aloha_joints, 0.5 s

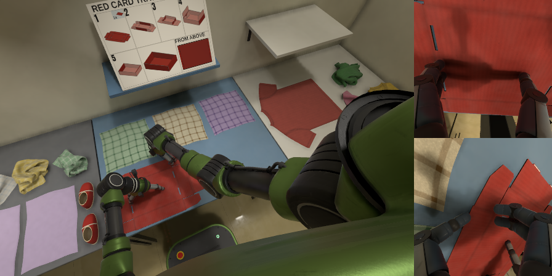R joints -24 26 50 2 -57 172, 542 -16 15, -31 -19 -93, -80 -48 37, 37, tips 0 -29 131, 12 25 130, -12 25 130. L joints -3 -4 88 40 -85 87, 423 132 16, 0 0 -100, -4 -100 0, 126, tips 0 75 146, 12 -74 146, -12 -74 146. Torso joints 750. Base. Camera 93 -28 939, 46 -21 -86, -41 -91 0
[-0.054, -0.076, 1.537, 0.699, -1.477, 1.510, 1.00, 0.000, 0.075, 0.146, 0.012, -0.074, 0.146, -0.012, -0.074, 0.146, -0.424, 0.451, 0.868, 0.041, -0.996, 2.999, 0.29, 0.000, -0.029, 0.131, 0.012, 0.025, 0.130, -0.012, 0.025, 0.130, 0.750, 0.000, 0.000, 0.000]

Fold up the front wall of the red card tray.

[-0.050, -0.071, 1.503, 0.711, -1.456, 1.492, 0.93, 0.000, 0.071, 0.147, 0.012, -0.066, 0.149, -0.012, -0.064, 0.150, -0.430, 0.427, 0.936, 0.046, -1.050, 2.997, 0.21, 0.000, -0.019, 0.127, 0.012, 0.025, 0.130, -0.012, 0.025, 0.130, 0.749, 0.000, 0.000, 0.000]
